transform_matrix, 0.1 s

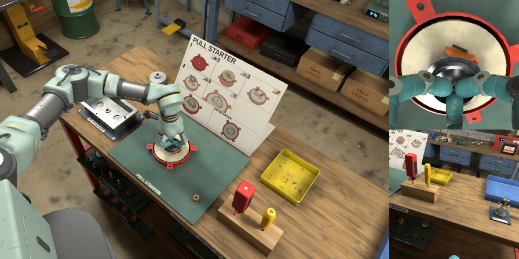R 314 -410 312, 79 60 -12, 52 -76 -38, 142, tips 0 -82 147, 71 41 147, -71 41 147. L 501 368 56, 0 0 -100, 37 93 0, 5, tips 0 10 132, 9 -5 133, -9 -5 132. Base. Camera 251 -227 950, 31 54 -78, 88 -47 3
right matrix: 0.322 0.520 0.791 0.314 -0.239 -0.764 0.600 -0.410 0.916 -0.382 -0.122 0.312; gripper: 0.142; thumb: 0.000 -0.082 0.147; index: 0.071 0.041 0.147; middle: -0.071 0.041 0.147
left matrix: -0.929 0.371 0.001 0.501 0.371 0.929 -0.005 0.368 -0.003 -0.004 -1.000 0.056; gripper: 0.005; thumb: 0.000 0.010 0.132; index: 0.009 -0.005 0.133; middle: -0.009 -0.005 0.132
base: 0.000 0.000 0.000

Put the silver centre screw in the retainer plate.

right matrix: 0.322 0.520 0.791 0.314 -0.238 -0.764 0.599 -0.410 0.916 -0.382 -0.122 0.312
left matrix: -0.929 0.371 0.002 0.501 0.371 0.929 -0.004 0.368 -0.004 -0.003 -1.000 0.055; gripper: 0.000; thumb: 0.000 0.008 0.131; index: 0.007 -0.003 0.131; middle: -0.007 -0.004 0.131
